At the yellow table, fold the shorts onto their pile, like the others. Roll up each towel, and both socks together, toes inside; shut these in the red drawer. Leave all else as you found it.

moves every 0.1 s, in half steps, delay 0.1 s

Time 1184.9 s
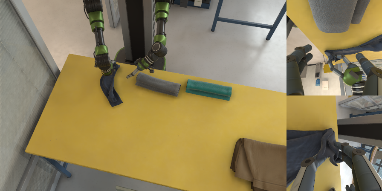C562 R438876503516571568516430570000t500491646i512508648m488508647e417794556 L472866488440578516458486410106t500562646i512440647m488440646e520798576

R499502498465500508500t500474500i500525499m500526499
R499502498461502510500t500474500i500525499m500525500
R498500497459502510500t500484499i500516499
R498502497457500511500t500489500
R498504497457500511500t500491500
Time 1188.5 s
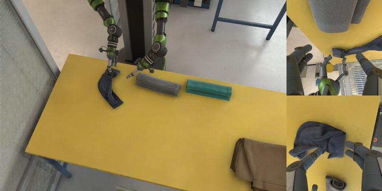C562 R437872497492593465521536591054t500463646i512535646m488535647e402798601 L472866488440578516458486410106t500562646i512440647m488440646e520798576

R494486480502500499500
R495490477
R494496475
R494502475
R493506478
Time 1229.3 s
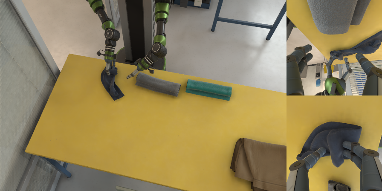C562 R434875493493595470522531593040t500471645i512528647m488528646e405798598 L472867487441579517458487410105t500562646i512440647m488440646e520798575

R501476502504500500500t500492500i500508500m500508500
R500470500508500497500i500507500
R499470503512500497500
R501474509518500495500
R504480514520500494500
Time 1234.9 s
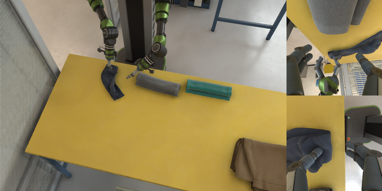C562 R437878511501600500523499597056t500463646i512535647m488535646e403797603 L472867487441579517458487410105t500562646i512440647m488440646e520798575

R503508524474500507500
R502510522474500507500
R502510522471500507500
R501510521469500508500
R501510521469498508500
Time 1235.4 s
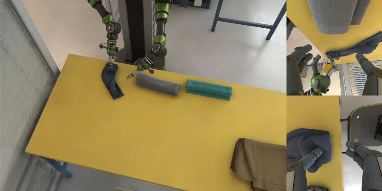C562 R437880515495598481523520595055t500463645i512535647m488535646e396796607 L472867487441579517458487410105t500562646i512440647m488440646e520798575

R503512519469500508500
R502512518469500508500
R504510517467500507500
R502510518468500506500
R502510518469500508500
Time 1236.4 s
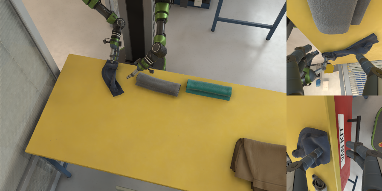C562 R437884521486579441519561577055t500463645i512535647m488535646e389796597 L472867487441579517458487410105t500562646i512440647m488440646e520798575

R502508515472500508500
R501508516474500507500
R502508515474500507500
R500510514475500506500
R502508511479500504500
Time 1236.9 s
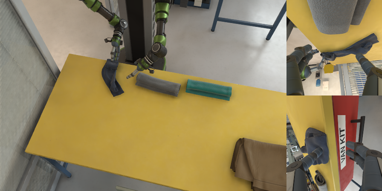C562 R437886524483565426515576563055t500463645i512535647m488535646e397798590 L472867487441579517458487410105t500562646i512440647m488440646e520798575

R501504509483500503500
hold
hold
hold
hold
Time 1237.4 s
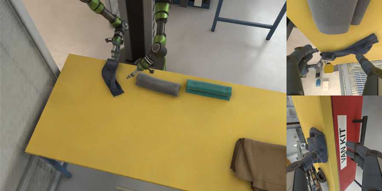C562 R437886525482558420514582556055t500463645i512535647m488535646e401799589 L472867487441579517458487410105t500562646i512440647m488440646e520798575

hold
R500498500504500500500
R501496497509500499500
R500494493517500496500
R499492491521500496500
R498490489525500494500
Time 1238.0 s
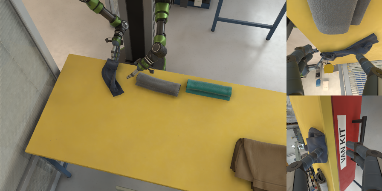C562 R437886524482561423514579560055t500463645i512535647m488535646e398798590 L472867487441579517458487410105t500562646i512440647m488440646e520798575

R497490488526500493500
R499488487526500493500
R499488487526500493500
R499488487526498493500
R499488487526498493500
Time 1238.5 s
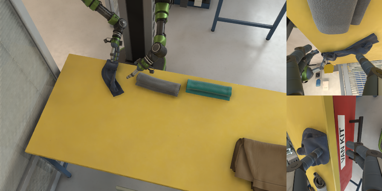C562 R437885522484576436517565574055t500463645i512535647m488535646e390796596 L472867487441579517458487410105t500562646i512440647m488440646e520798575

R499488487526498493500
R500488486526500493500
R498488485527500495500
R499488484529500493500
R498488482528500492500
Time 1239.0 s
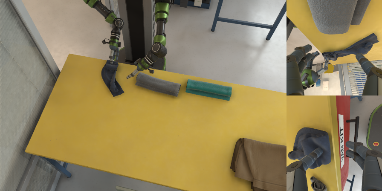C562 R437883519488587453520549585055t500463645i512535647m488535646e389795603 L472867487441579517458487410105t500562646i512440647m488440646e520798575

R498488482528500492500
R498486482528500492500
R498486482529500493500
R498486482529500493500
R498488482528500492500
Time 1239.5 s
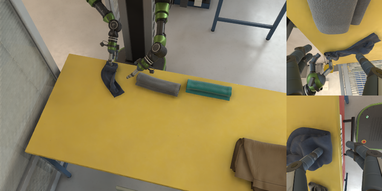C562 R437881516493596473522528593055t500463645i512535647m488535646e394795607 L472867487441579517458487410105t500562646i512440647m488440646e520798575

R498488482526500493500
R498490482525500494500
R497490481523500495500
R496492483520500494500
R498492485516500495500
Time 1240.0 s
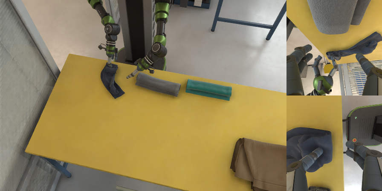C562 R436879512498600492523509597055t500463645i512535647m488535646e401797605 L472867487441579517458487410105t500562646i512440647m488440646e520798575

R498494489512500497500
hold
hold
hold
hold
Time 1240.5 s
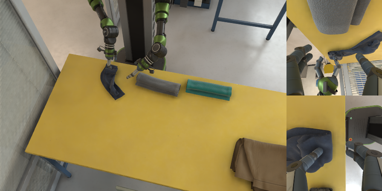C562 R436878510500600500523500597055t500463645i512535647m488535646e404798602 L472867487441579517458487410105t500562646i512440647m488440646e520798575

hold
R499492503t500496500i500504500m500504500
R500484504t500487500i500513500m500513500
R500476504t500486500i500513500m500513500
R500470504t500490500i500510500m500510500
R501470502
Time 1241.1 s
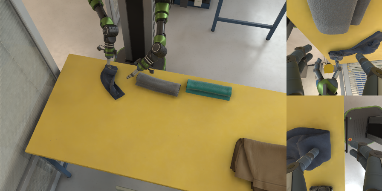C562 R436875510500600500523500597078t500452645i512547647m488547646e403797602 L472867487441579517458487410105t500562646i512440647m488440646e520798575

R501474497
R499478487497500499500
R494482475
R491484468496500500500
R490488466494500502500
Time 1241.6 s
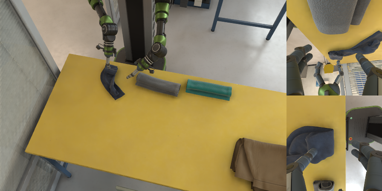C562 R436870508500600499523501597082t500449645i512549647m488549646e404797603 L472867487441579517458487410105t500562646i512440647m488440646e520798575

R490496466
R490504466
R491512468497500502500
R492520472
R496522479
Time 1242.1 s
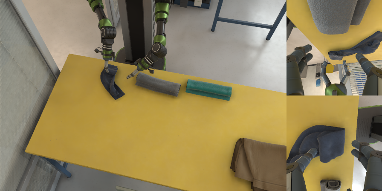C562 R434871500499600496523504597083t500449645i512549647m488549646e406798599 L472867487441579517458487410105t500562646i512440647m488440646e520798575

R498526489
R499530498
R500530500
R499528503
R498522501
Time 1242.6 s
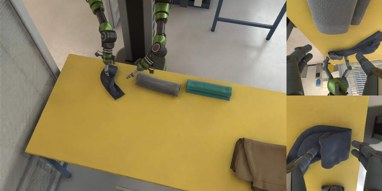C562 R433877498499600496523505597083t500449645i512549647m488549646e408799595 L472867487441579517458487410105t500562646i512440647m488440646e520798575

R499514503
hold
R501502502
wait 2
R500498504t500504500i500496500m500495500
R502498506497500499500t500512500i500489500m500488500
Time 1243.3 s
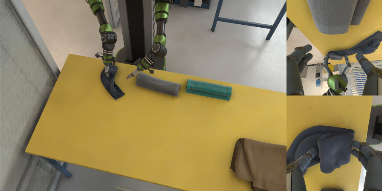C562 R433879498498600496523505597082t500450645i512549647m488549646e408799595 L472867487441579517458487410105t500562646i512440647m488440646e520798575

R501498509t500512500i500489500m500488500
R501498509t500512500i500488500m500488500
R501498509t500512500i500488500m500488500
R503500508t500501500i500499500m500499500
R503500508t500505499i500496499m500496499
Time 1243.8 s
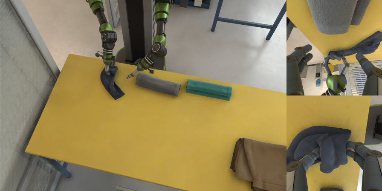C562 R433879499499600494523506597053t500465646i512535647m488534647e407799596 L472867487441579517458487410105t500562646i512440647m488440646e520798575

R503500508t500508498i500494499m500494499
R501498509498500501500t500511498i500491499m500491499
R501498509
R501498509t500506499i500494499m500494499
R504500510t500505499i500495499m500495499
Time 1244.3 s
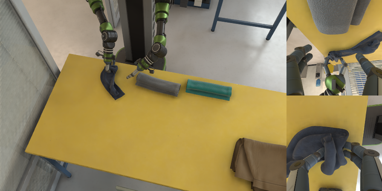C562 R434879501498600494523506597033t500476644i512526646m488525646e407798597 L472867487441579517458487410105t500562646i512440647m488440646e520798575

R504500510499500498500t500503500m500497500
R503500508t500500501i500499500
R501498509497500499500i500500501m500500501
Rt500499501
R502498506t500499501
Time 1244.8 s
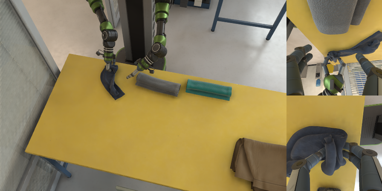C562 R434879502499600493523507597028t500478644i512523646m488522646e406798598 L472867487441579517458487410105t500562646i512440647m488440646e520798575

hold
hold
hold
R500498500506500498500
R499496498512498497500
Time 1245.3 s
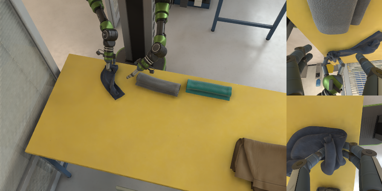C562 R434879503499600493523507597029t500477645i512523646m488523646e406798599 L472867487441579517458487410105t500562646i512440647m488440646e520798575

R498494494521496496500
R497492492527494495500
R499490491532494494500
R498488489533494493500
R498490489533494493500i500501500
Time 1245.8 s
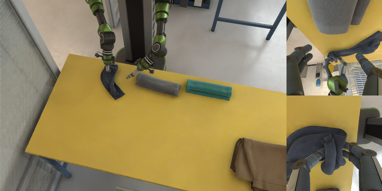C562 R434878501502600510520490598029t500477645i512523646m488523646e409799593 L472867487441579517458487410105t500562646i512440647m488440646e520798575

R498490489533494493500
R500490488533492493500t500499500
R500490488535492495500
R499490487533492496500
R499492487533492496500
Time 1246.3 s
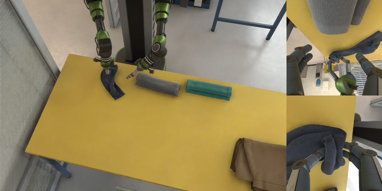C562 R434876499505594534514466593030t500476645i512524646m488523646e413799580 L472867487441579517458487410105t500562646i512440647m488440646e520798575

R500492486533492496500
R500494486535492495500
R499494484533492496500
R499494484533492496500
R499494484533492496500
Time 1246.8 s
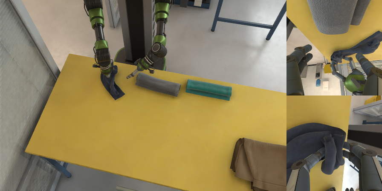C562 R434875496505583556508444582031t500476645i512524646m488523646e416796563 L472867487441579517458487410105t500562646i512440647m488440646e520798576

R500494486533492496500
R500496488529494498500
R499496491521496499500
R498496497512496500500
hold
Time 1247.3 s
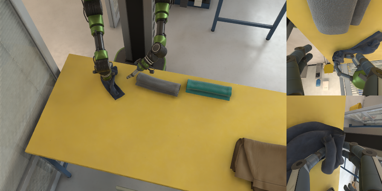C562 R434874494503569573503427569031t500476645i512524646m488523646e419788544 L472867487441579517458487410105t500562646i512440647m488440646e520798576

hold
R501500502500500500500
R501500502
hold
hold
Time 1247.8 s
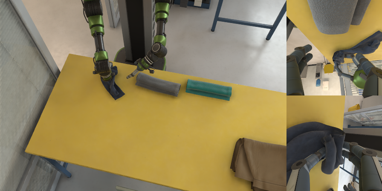C562 R434874494502568573502427568031t500476645i512524646m488523646e419788543 L472867487441579517458487410105t500562646i512440647m488440646e520798576

hold
L497498495503500501500t500492500i500509500m500509500
L495498484504504500500t500488500i500512500m500512500
L491500470509506499500t500488500i500512500m500512500
L488500458512510497500t500488500i500512500m500512500
L486502452514510496500t500488500i500512500m500512500
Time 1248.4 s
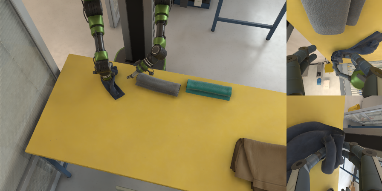C562 R434874494503568573502427568031t500476645i512524646m488523646e419788543 L471867483441578522455491411079t500549646i512453646m488453646e519799569

L485502450514512496500t500488500i500512500m500512500
L486504455516512495500t500497500i500501500m500501500
R499498503 L486504459516512495500t500496500i500503500m500503500
L485504462516510492500t500497500i500503500m500503500
L485506465516510492500t500495500i500505500m500505500
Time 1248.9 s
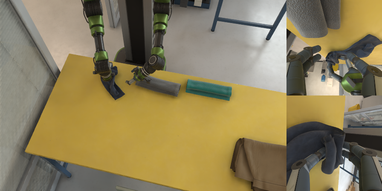C562 R434874494502568573502427568031t500476645i512524646m488523646e419788543 L469868474446577535448502415061t500539646i512461647m488461647e518799554

L481506467517512489500t500496500i500505500m500505500
L478506469519512488500t500496500i500503500m500503500
L473508472520514487500t500499500i500502500
L470510474522514486500
L467510478521514484500
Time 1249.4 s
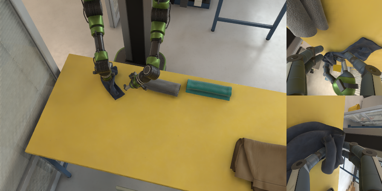C562 R434874494502568573502427568031t500476645i512524646m488523646e419788543 L465870468455574549442517421051t500534646i512466647m488466647e514796536

L468512480519512485500
L470514486514510489500
L476518492509506492500
L483524499504504495500
L489530502
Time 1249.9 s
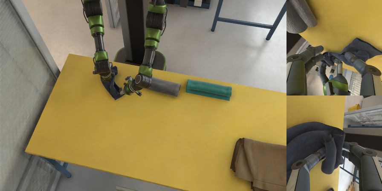C562 R434874494502568573502427568031t500476645i512524646m488523646e419788544 L459874464466571562438532429051t500534646i512467647m488466647e507787516

L495530503
L497526502
L498518504
hold
hold
